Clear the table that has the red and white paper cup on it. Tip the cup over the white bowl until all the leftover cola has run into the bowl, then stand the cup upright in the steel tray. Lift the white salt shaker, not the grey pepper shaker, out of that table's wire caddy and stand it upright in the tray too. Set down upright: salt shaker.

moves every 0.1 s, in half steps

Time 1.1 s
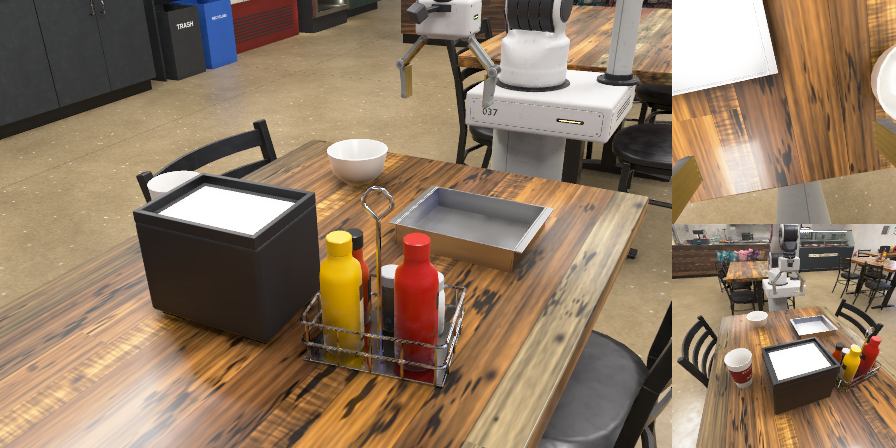C527 R546585534500600500415500553144

hold
R488502498500502500500
R469504496498506502500
R438506492495508511500
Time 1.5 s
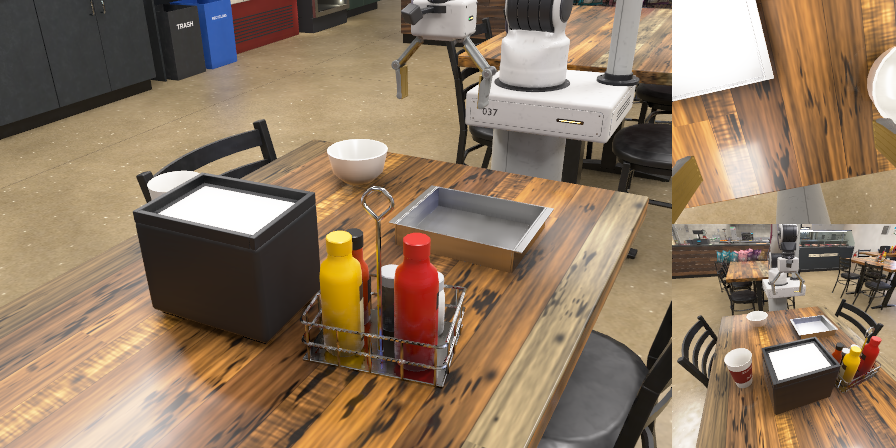C527 R543585534499600499416500554144

R410508489488510520500
R391512485484508530500
R383510484480508537460
R381510483479506539460
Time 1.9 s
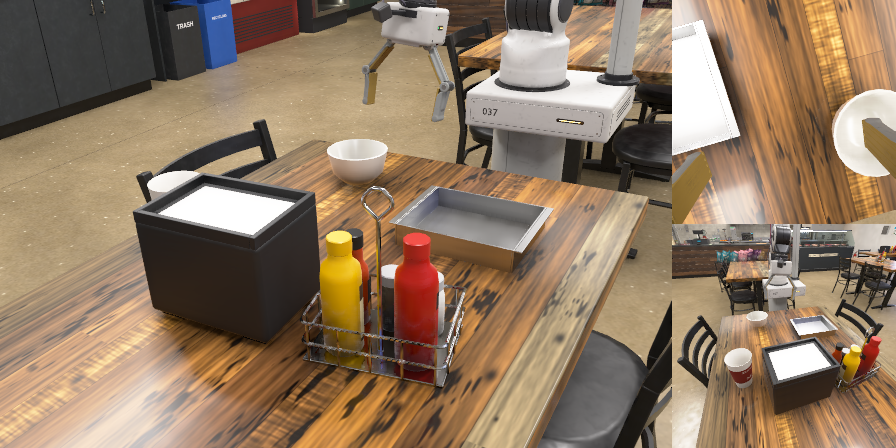C527 R524587531481598491420490559119

R377510483475504539471
R373512482470502536500
R370510480468500534500
R375510482468500530500
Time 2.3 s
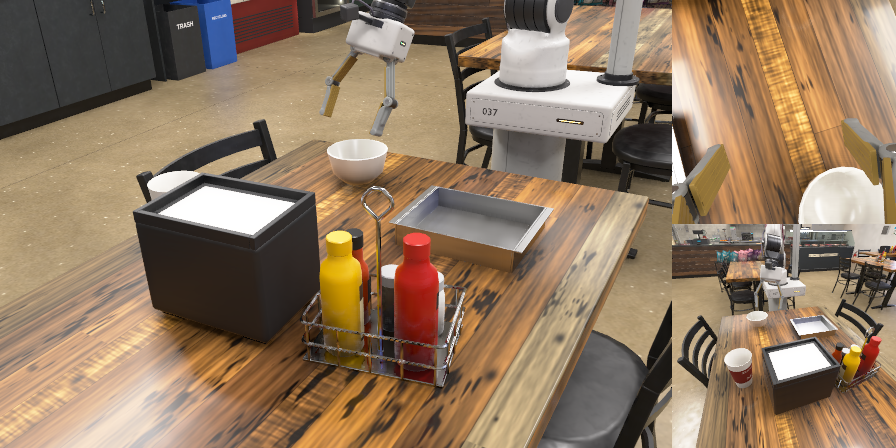C527 R501589528461589475424484563102

R385508482469500526500
R393508485470500522500
R402506486472498518500
R408502489474496515500
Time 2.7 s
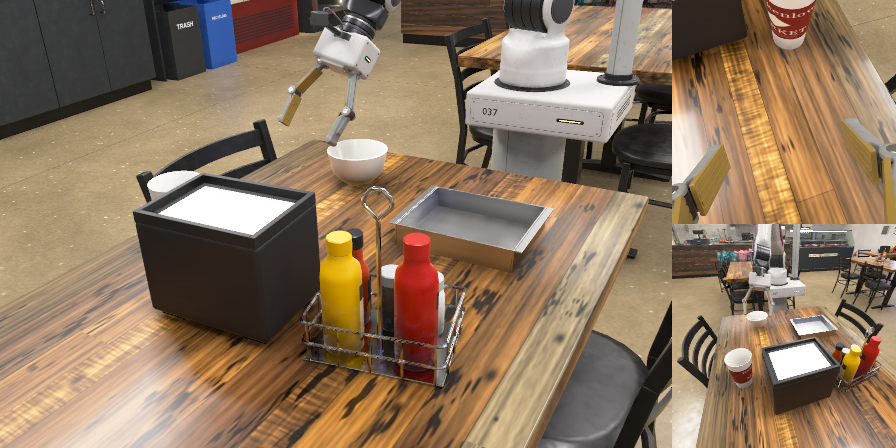C527 R482591525451577460425486565102

R414502489473494511500
R405506482469494512500
R394512475463490513500
R389518466459486513500
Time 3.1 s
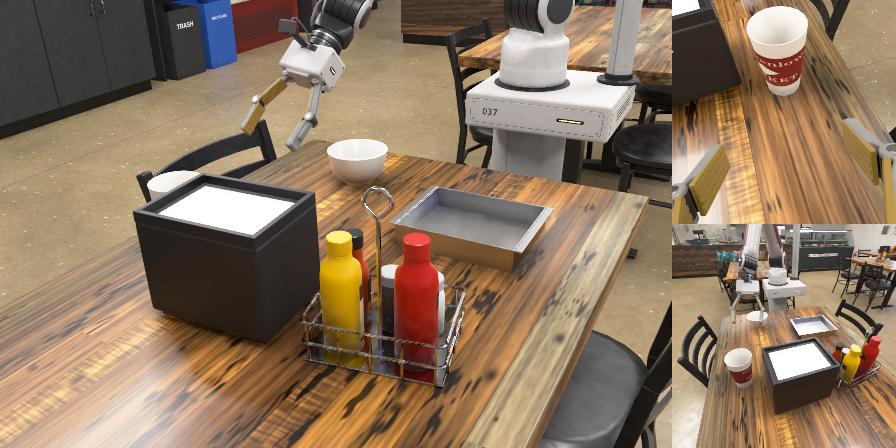C527 R465593522448564444423493563102

R394520457459482513500
R407526447463482513500
R418530440467482512500
R438530443477484511500
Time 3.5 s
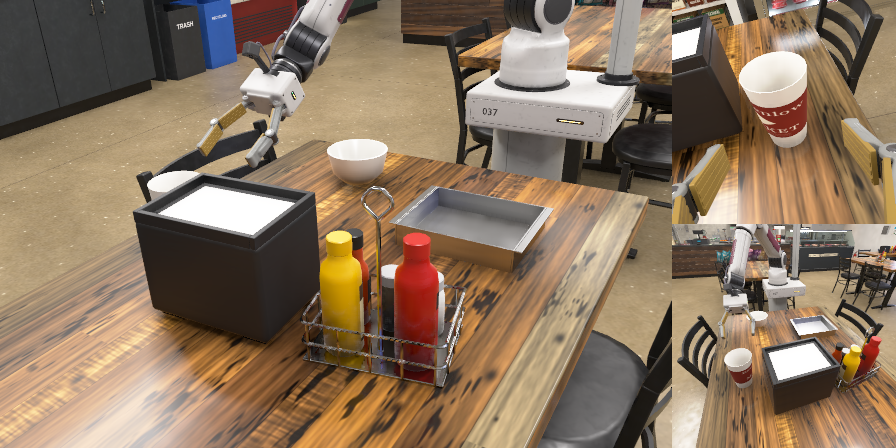C527 R448598513451547426417500555102

R458526453485490508500
R478514470
R492508485
hold
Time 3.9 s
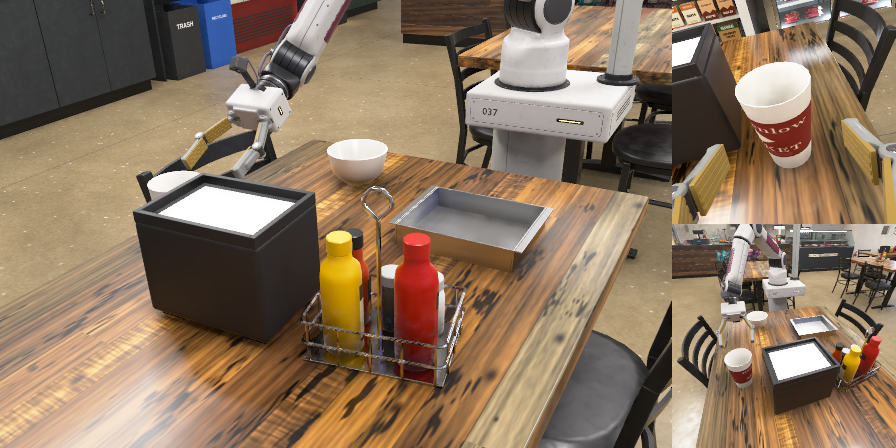C527 R444600508453542423415500552102

hold
hold
R492508483
R481516464
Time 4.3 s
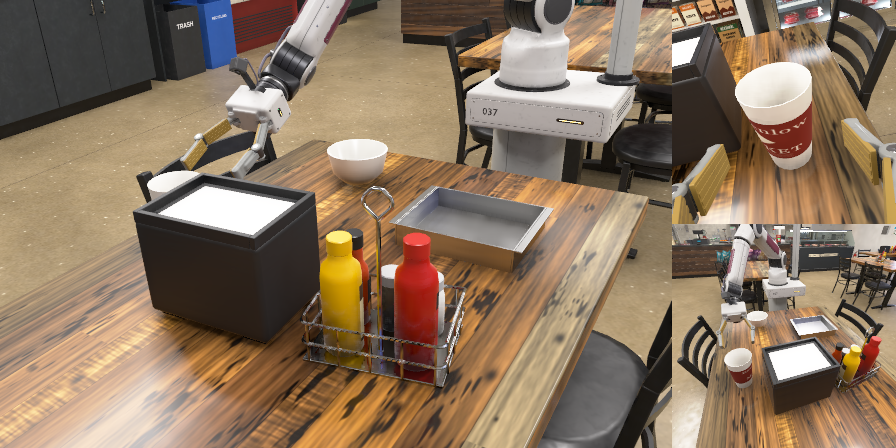C527 R443601506453542423415500552102

R468530438
R458538423
R454542419
R456540425
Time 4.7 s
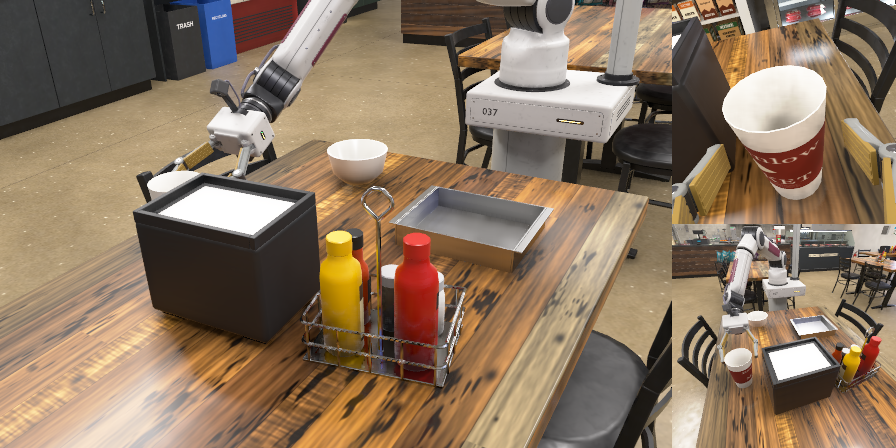C527 R436608493453543423415500552102

R462532440500500502500
R474524455
R483512476
hold
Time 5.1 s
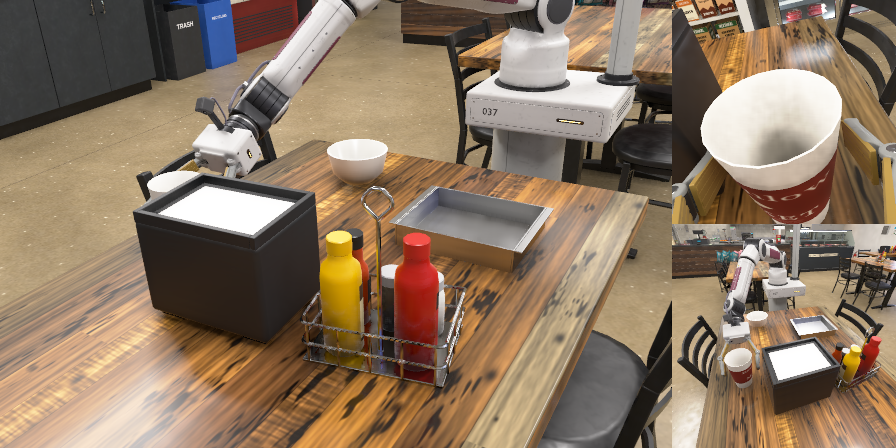C527 R431612485453542423414500552102

hold
R500500500500500500462
hold
R500500498
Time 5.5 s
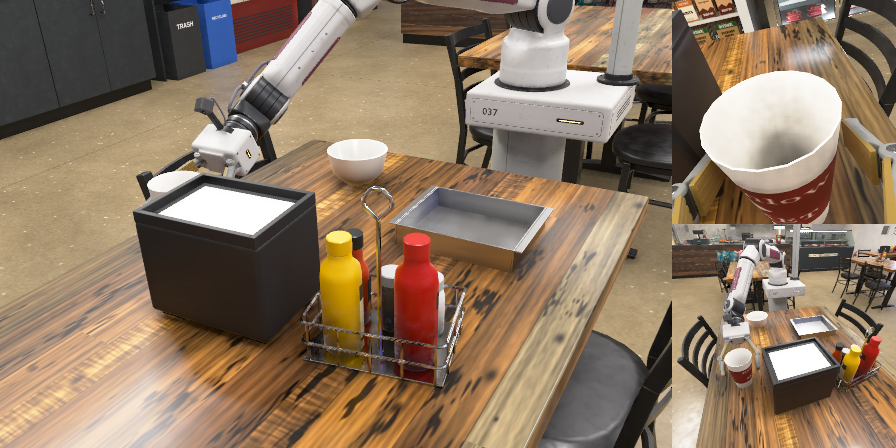C527 R431612485453542423415500552102

hold
hold
hold
R500502500
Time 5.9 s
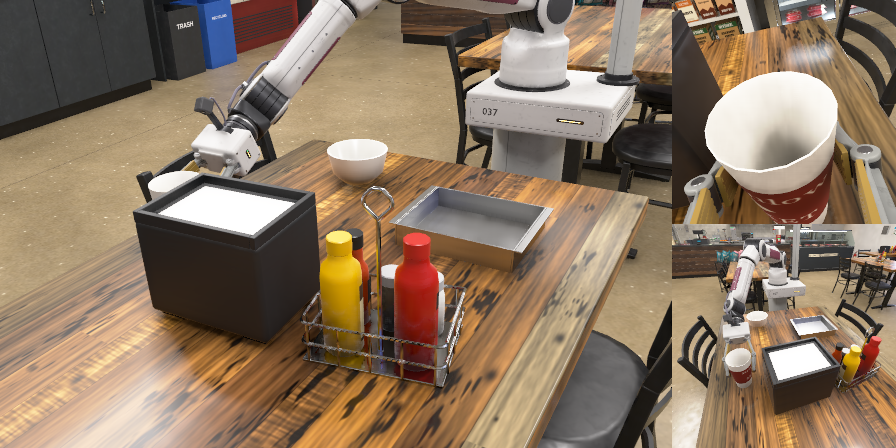C527 R431612485453542423415500552071

hold
hold
hold
hold
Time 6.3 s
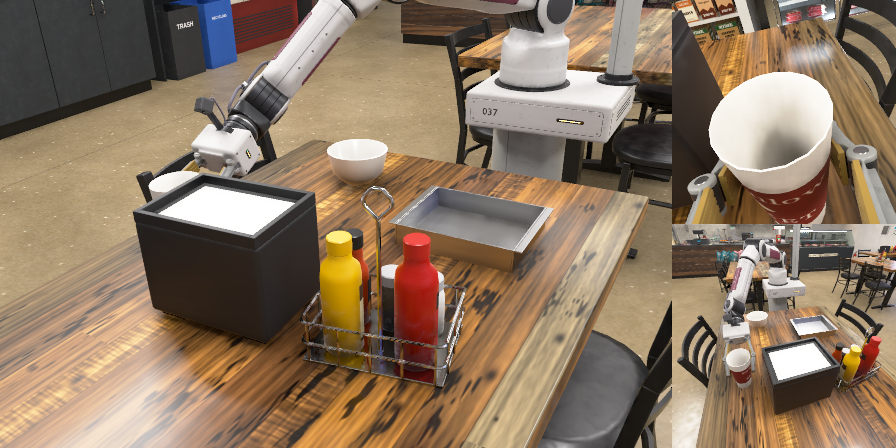C527 R431612485453542423415500552068

R500486502500500500495
R503470506
R513448525
R528440549500496500500
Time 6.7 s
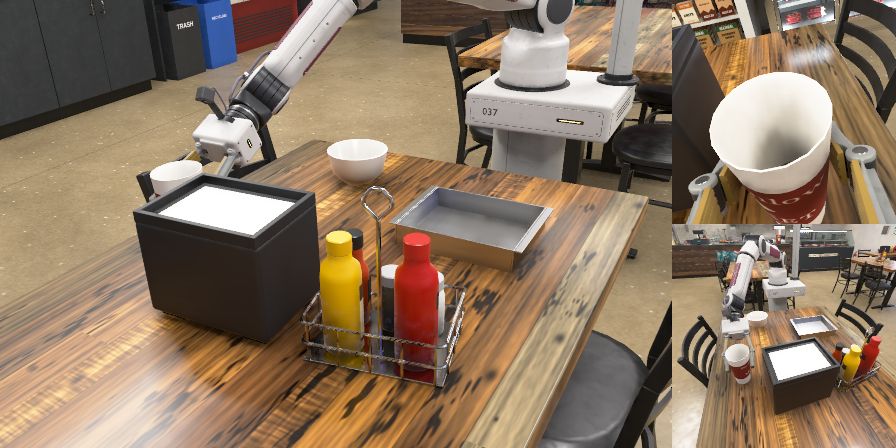C527 R432606488453542423415500552067

R544448577500492500500
R557464598500488500500
R566482609502486502500
R567492615503482506500
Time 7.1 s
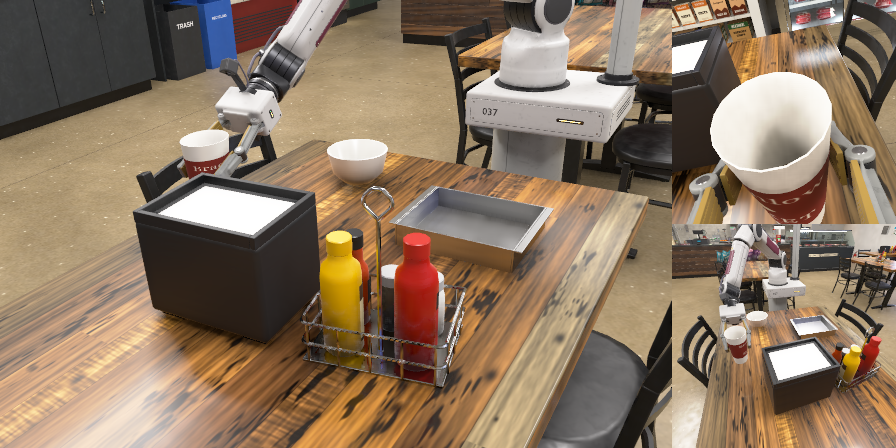C527 R443600505457542420412498547066

R569500614505478511500
R567504615506474519500
R569504612509472525500
R566506611510470531500
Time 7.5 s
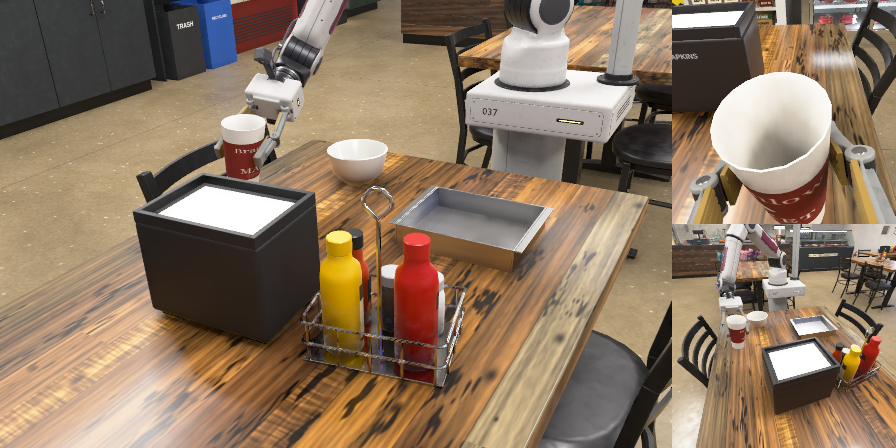C527 R455600525464541416407485533066

R564506607510470533500
R559508601508470535500
R556506596508472535500
R554506590506472535500
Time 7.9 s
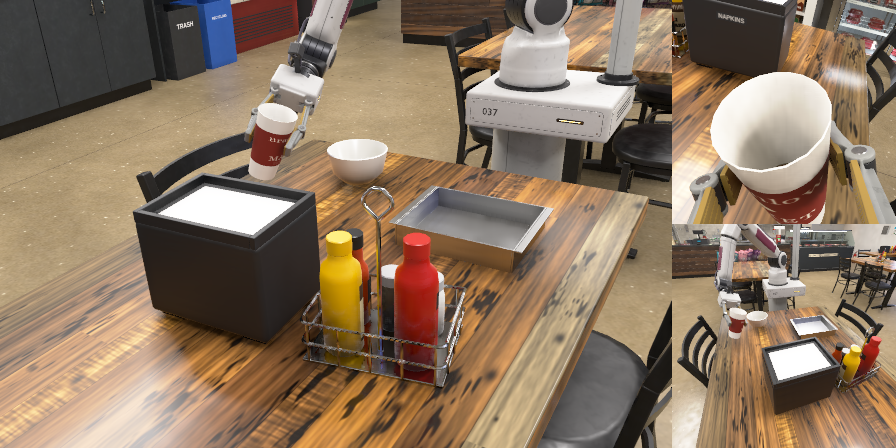C527 R466601543470539413408463515066

R549506585506476535500
R544508577506478533500
R534506560505484528500
R526504543504488520500
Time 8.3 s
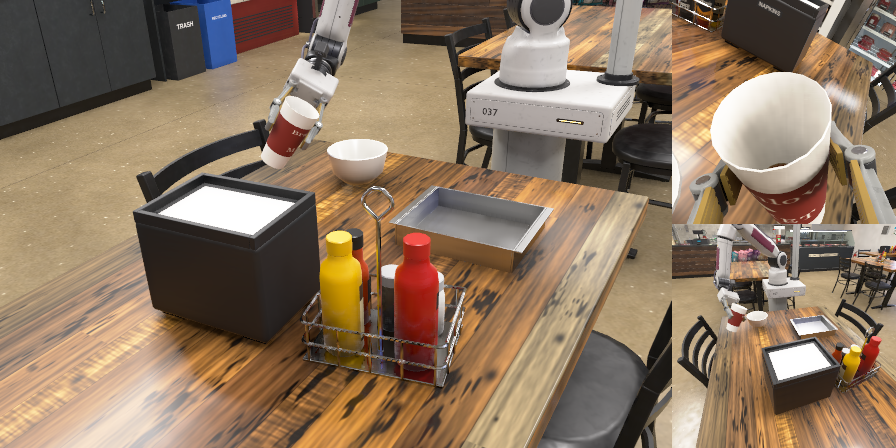C527 R473602556473536411416445503066

R515502522
hold
hold
hold
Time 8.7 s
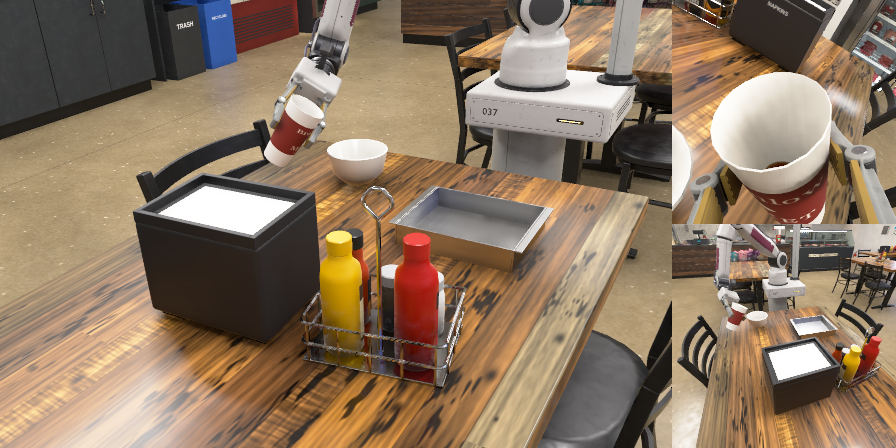C527 R475602558474536411418443501066

R504500500501498506500
R510498499502496514500
R520494496505492524500
R525492493506488531500
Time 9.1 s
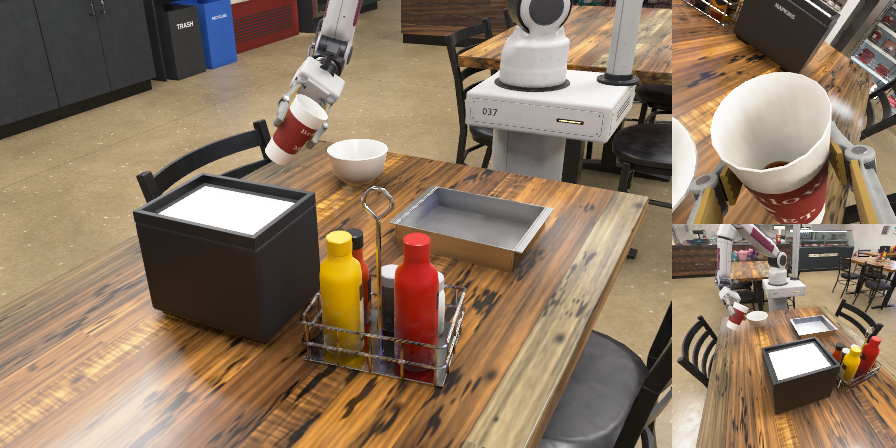C527 R477602557473536410424435497066

R527490493507484537500
R527490493507484539500
R525490493507484539500
R523490493507486539500
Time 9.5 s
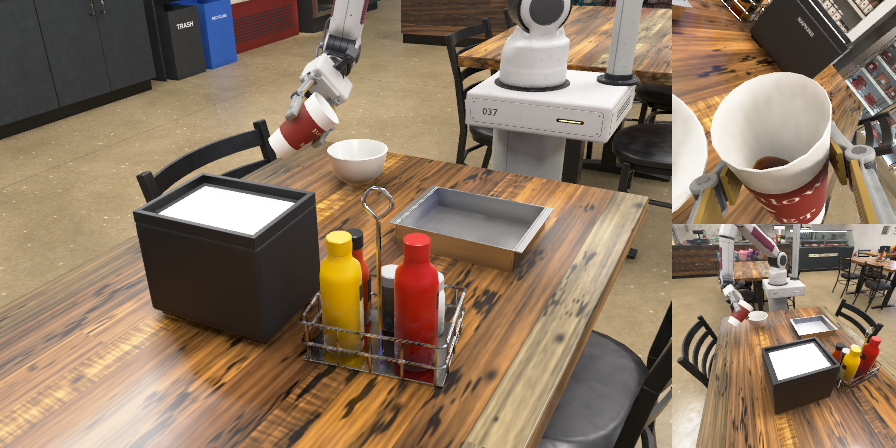C527 R482600556473533410443419487066

R519490494505486538500
R519492494504488536500
R518492496506488531500
R516494496506490530500
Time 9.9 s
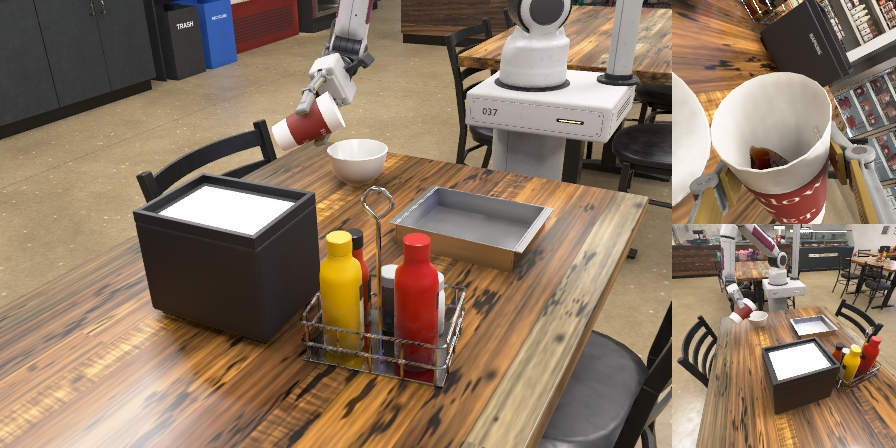C527 R485599555473531409463409480066

R514492496506490530500
R514494496504490530500
R514494496504490530500
R514496496506492530500
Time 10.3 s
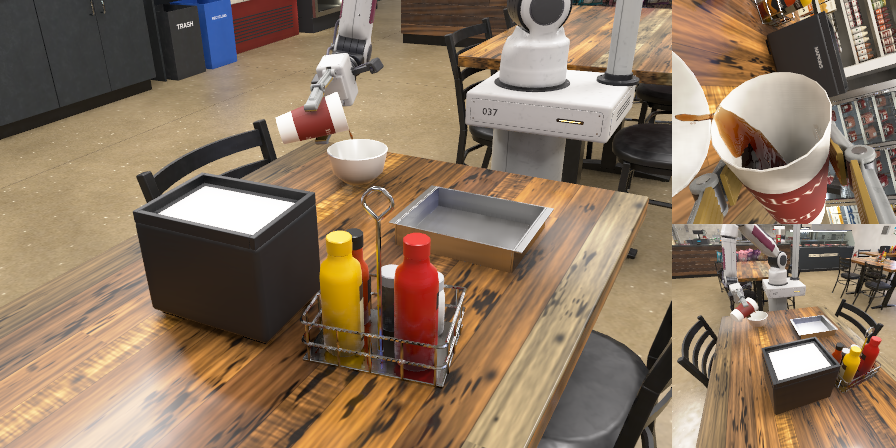C527 R487598554473529408482405476066

R514496496506492530500
R514494498506492530500
R514496498504490530500
R514496498504490530500
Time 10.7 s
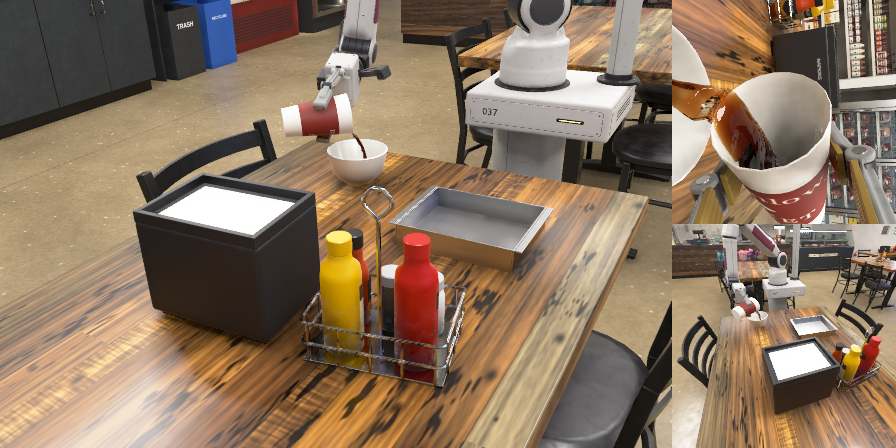C527 R490597554473527408501404472066

R514498498506490531500
R514498498506492533500
R518498498507490537500
R520500498507490537500
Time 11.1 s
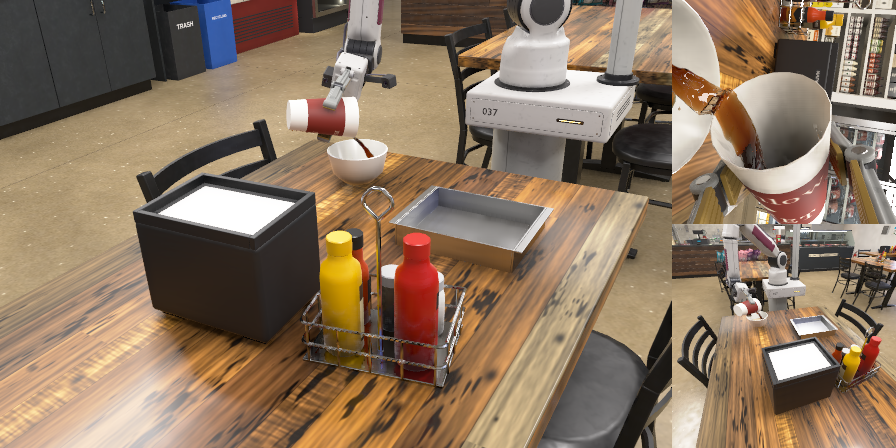C527 R493596553473525407524408468066

R522502499507490537500
R520504499506492535500
R516504500503492528500
R512502500502494520500
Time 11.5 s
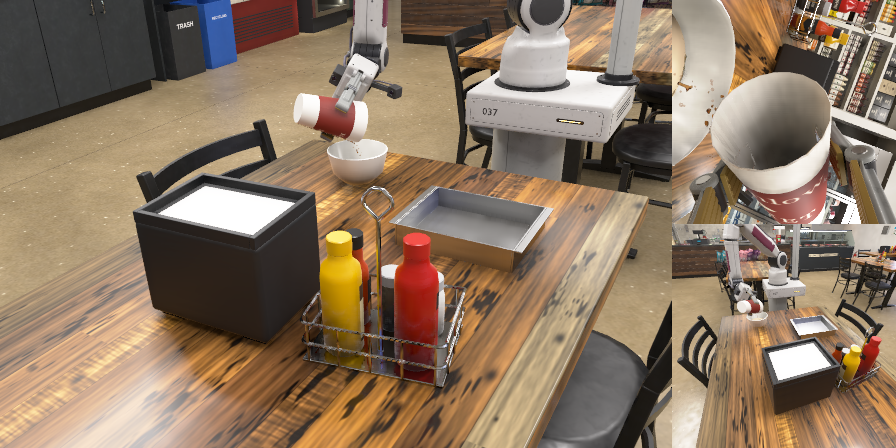C527 R496597553473523407544416467066

R506502501501496512500
hold
hold
hold
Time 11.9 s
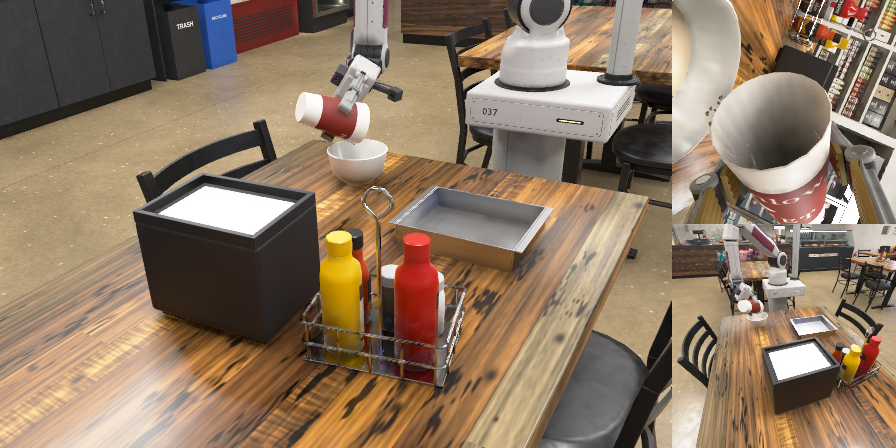C527 R497597554473522406547418467066

hold
hold
hold
hold
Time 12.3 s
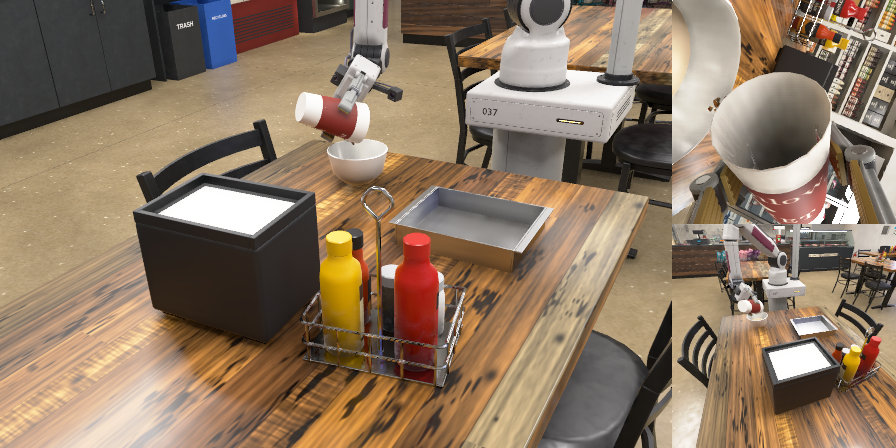C527 R497597554473522406547418467066

hold
hold
hold
hold
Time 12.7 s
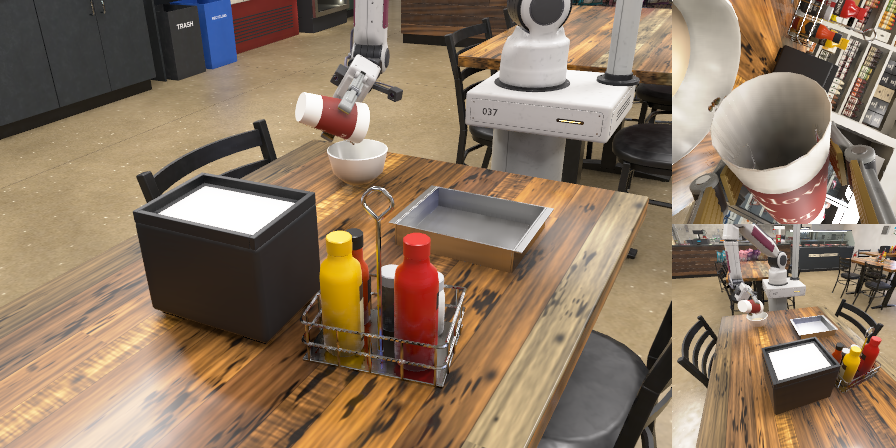C527 R497597553473522406547418467066

hold
hold
hold
hold
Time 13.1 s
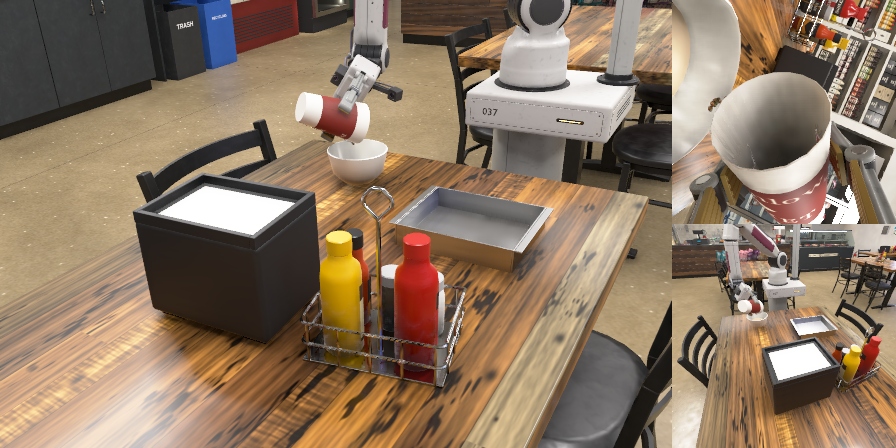C527 R497597553473522406547418467066

hold
hold
R500500500496506480500
R500500500489510457500
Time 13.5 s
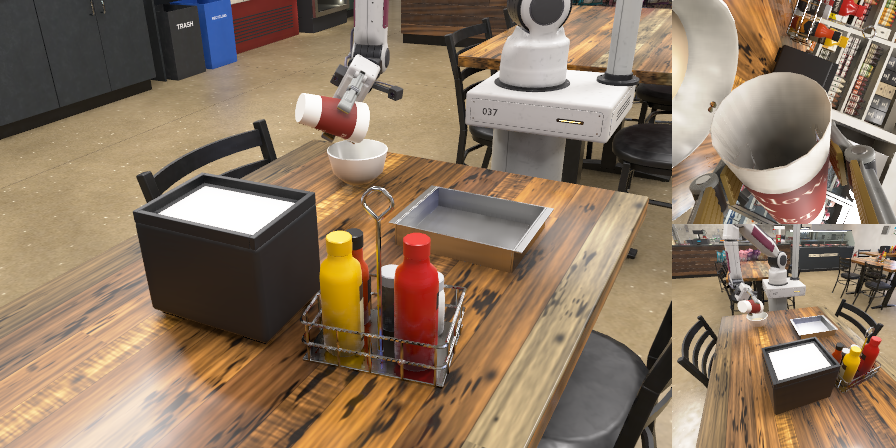C527 R497597554472522407541415467066

R500500500482516434500
R500500500478518422500
R500500500475520414500
R500500500475520414500
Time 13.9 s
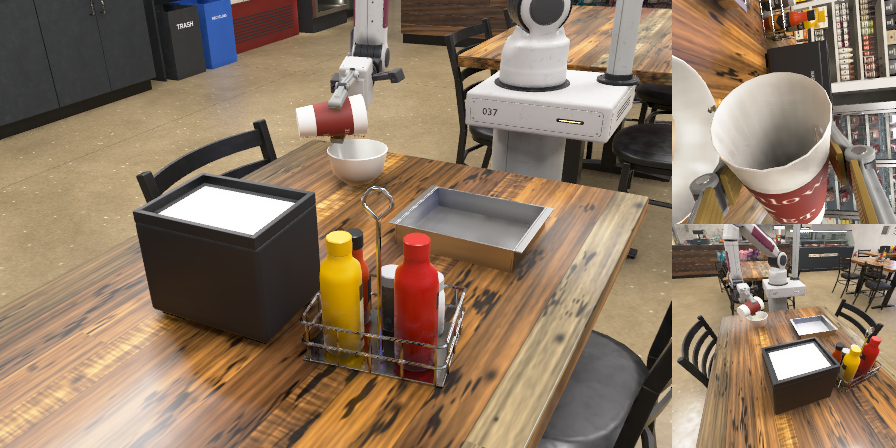C527 R497597553473522406493403479066

R500500500478520420500
R502500498481518432500
R503498490485516443500
R505496479488516453500
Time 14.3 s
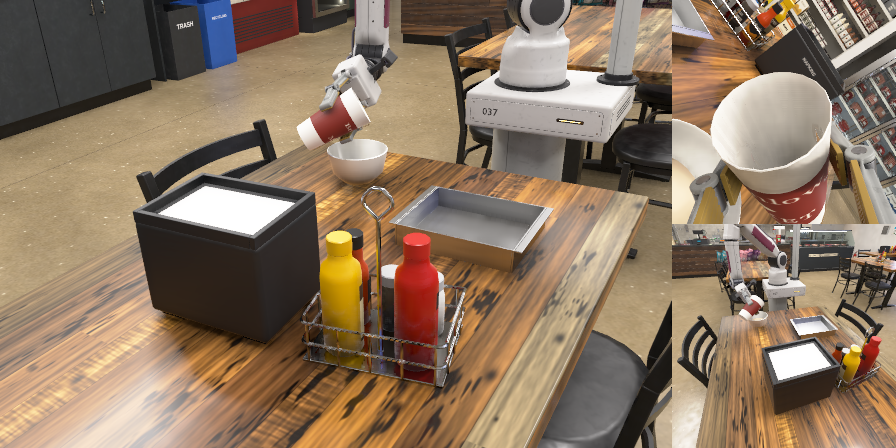C527 R497597552472523407452413494066

R509494463491518461500
R512494450491520463500
R518494435494524465500
R523494427494526467500
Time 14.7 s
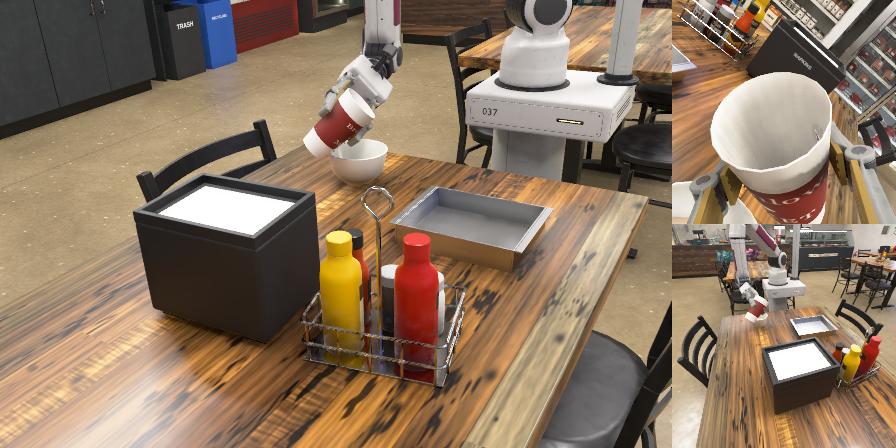C527 R499596543465525410432427506066

R530494422494528469500
R530496422492530469500
R533498423492530469500
R535500425492532471500
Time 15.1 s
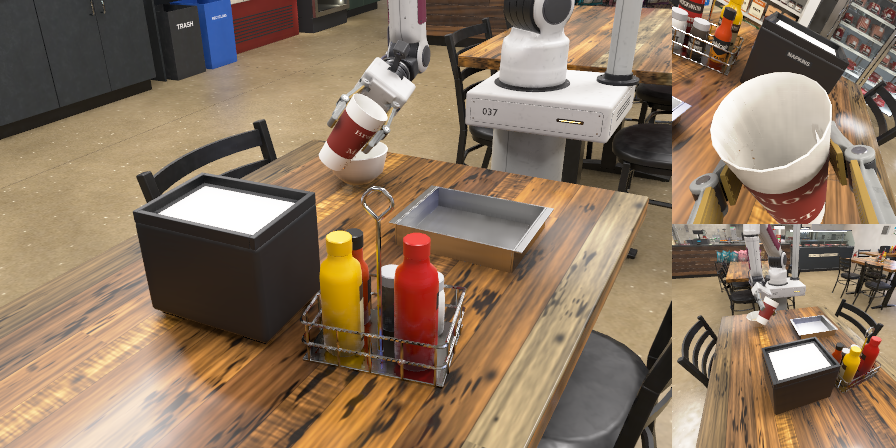C527 R505595529455529416422442522066

R537500429493532473500
R542502432491532473500
R542500436491532473500
R549500439489532473500
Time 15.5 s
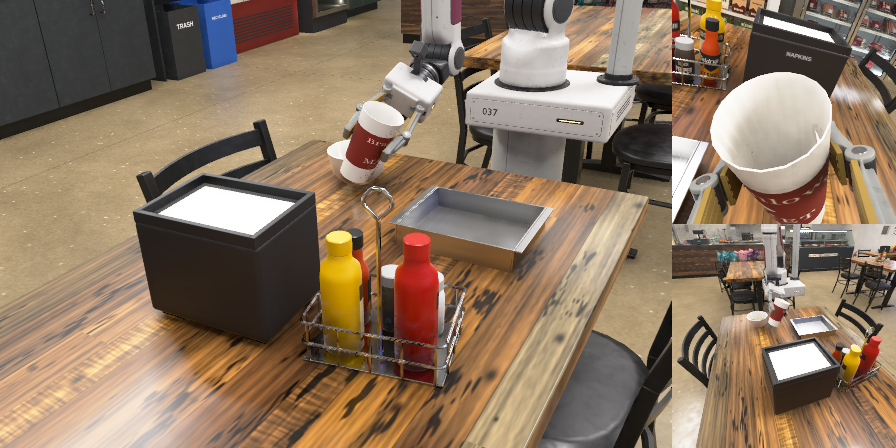C527 R512595516444533424419458541066

R553500443489534473500
R558500446487534473500
R560500452487534473500
R565502456485532474500
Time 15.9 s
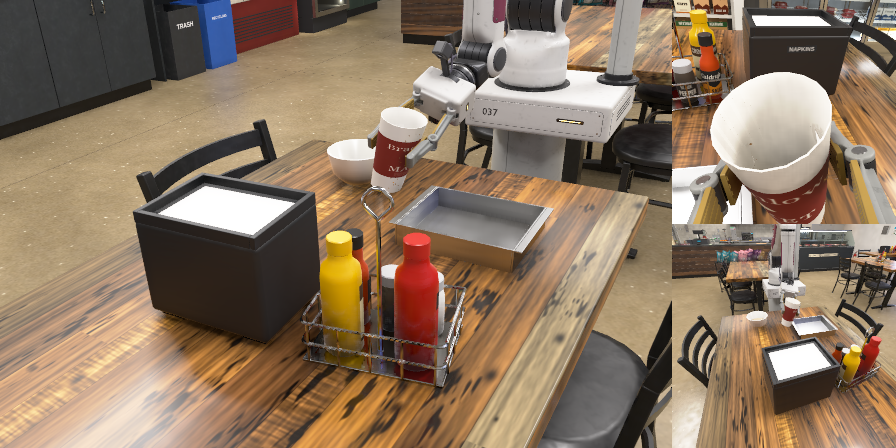C527 R523595507435537434424476561066

R571504457485532476500
R573510457483532476500
R573528457483532478500
R568550461485528480500
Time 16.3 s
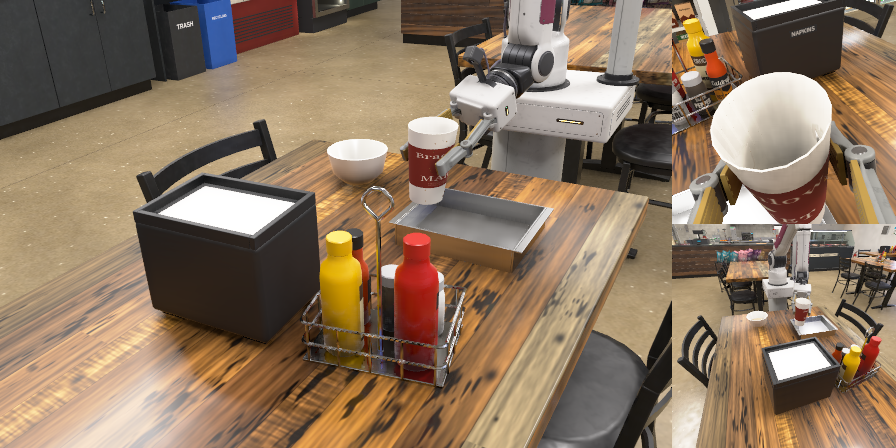C527 R536599499428541443436494576066

R547564474490520485500
R525564487
R508552497498504496500
R502538500
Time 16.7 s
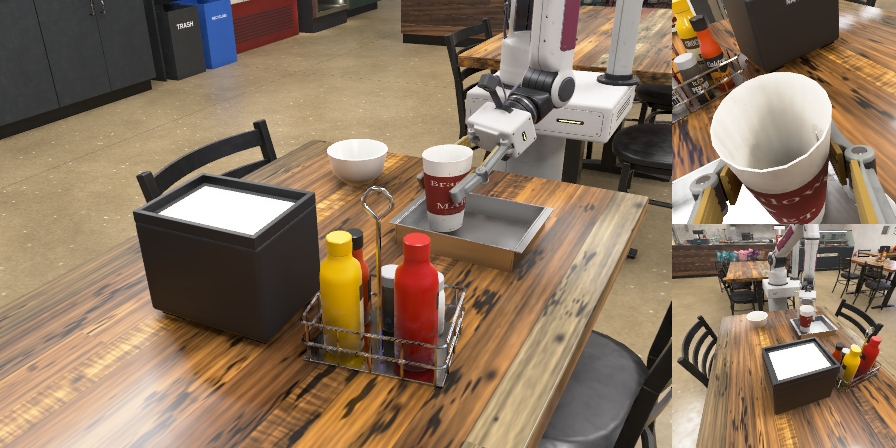C527 R540609496427542447441500581066

R500520500
hold
R500502500
hold
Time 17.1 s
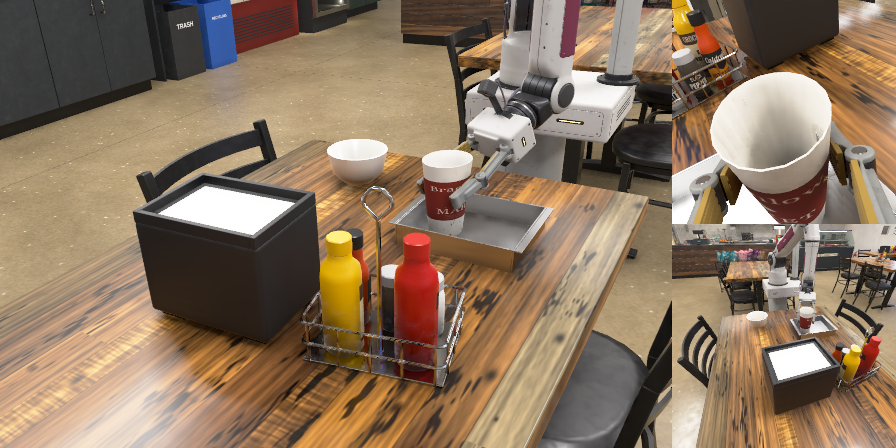C527 R540611496427542447441500581066

hold
hold
hold
hold
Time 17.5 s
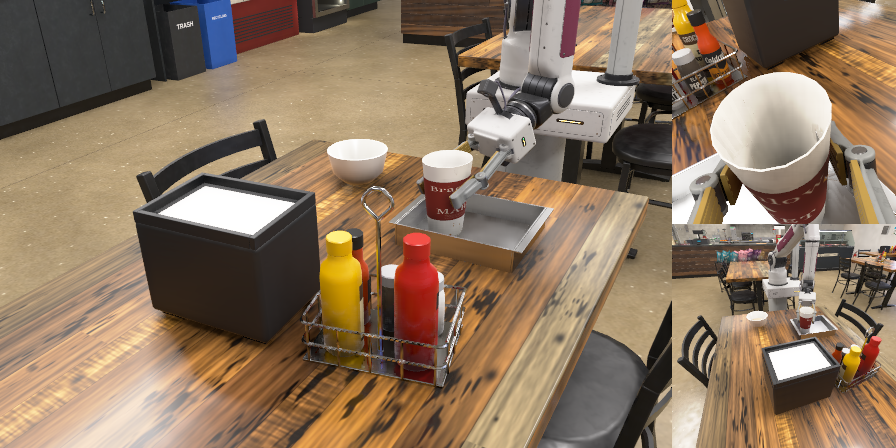C527 R540611496427542447441500581066

hold
hold
hold
R500502500500500500540
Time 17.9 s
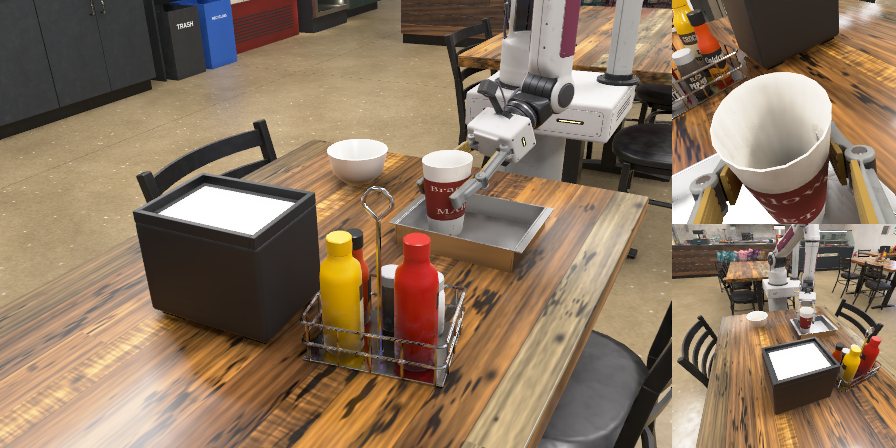C527 R540611496427542447441500581066

R500502500500500500540
R500502500500500500540
R498502500500500500540
R498500500500500500540
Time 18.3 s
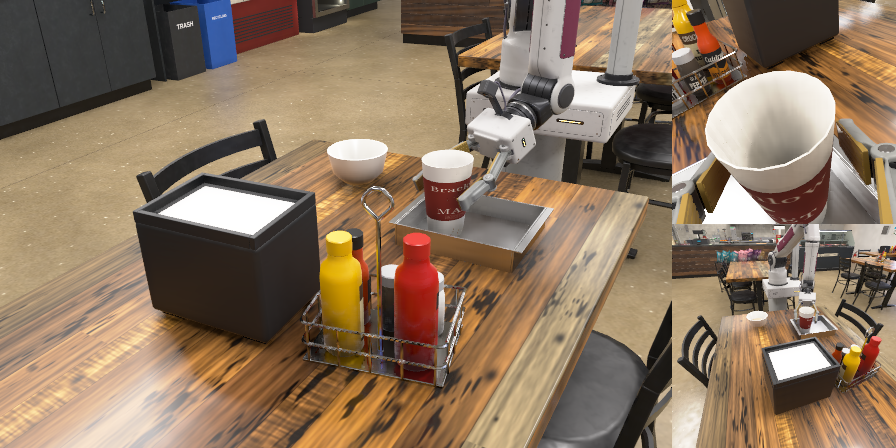C527 R540611496427542447441500581107

R500500500500500500522
hold
R500500500
hold
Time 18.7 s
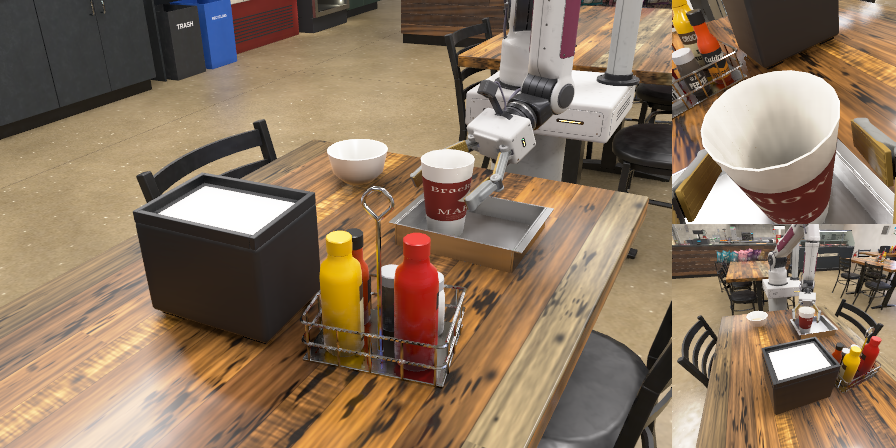C527 R540611496427542447441500581116

R500488502
R504470503
R511440507
R515412508500500500460
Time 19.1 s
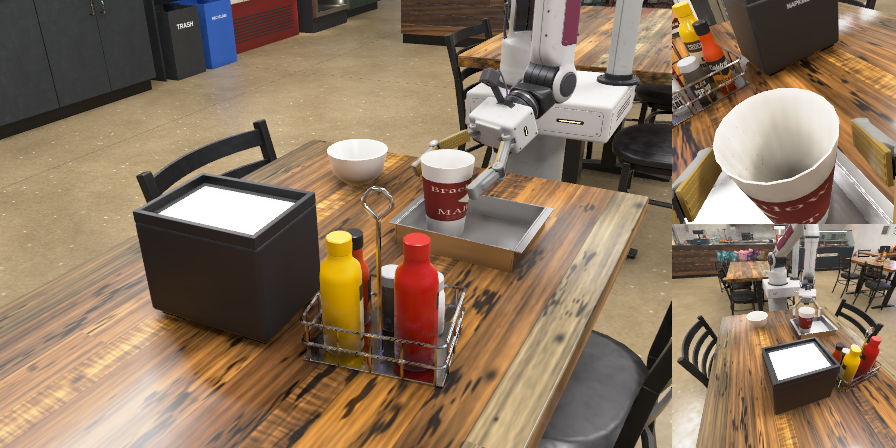C527 R541604497427542446441500581116

R516396496501502496460
R516394470505506491460
R512410436506510487500
R510436406510512485460
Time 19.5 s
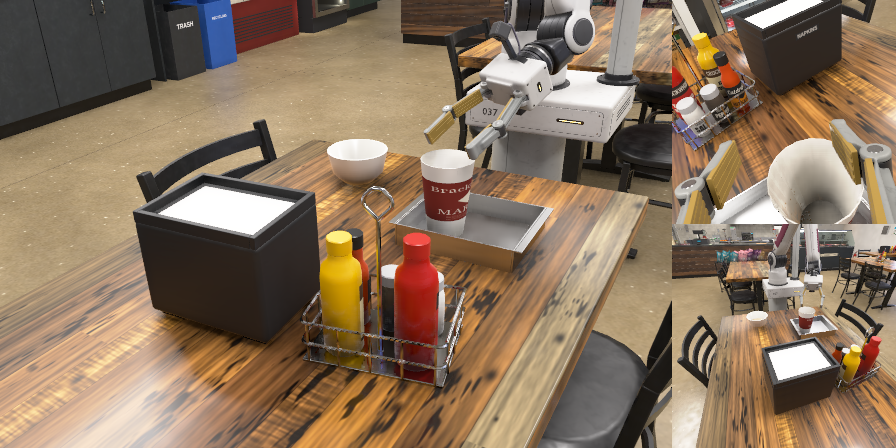C527 R544587490427547451444501583077

R506462390510512483463
R506476386510510481500
R504486391508510483500
R505492393508510483500
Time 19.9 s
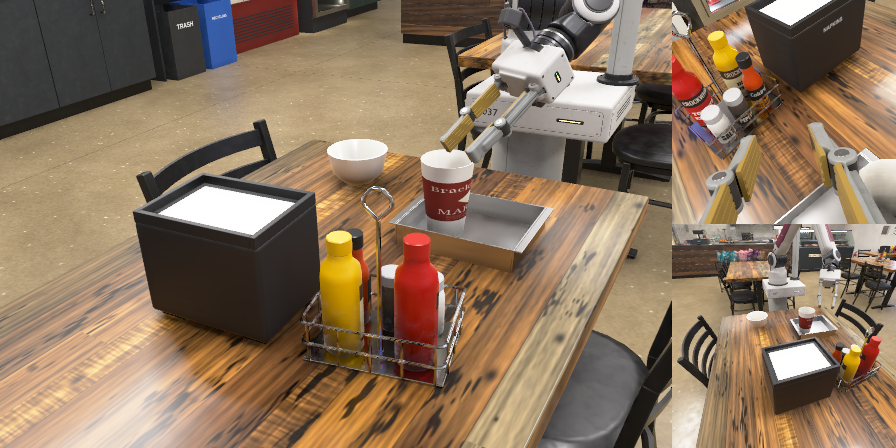C527 R544582470429558459451501587046

R503498395508510485500
R501500399508508485500
R502504403508508485500
R501506409506508485500
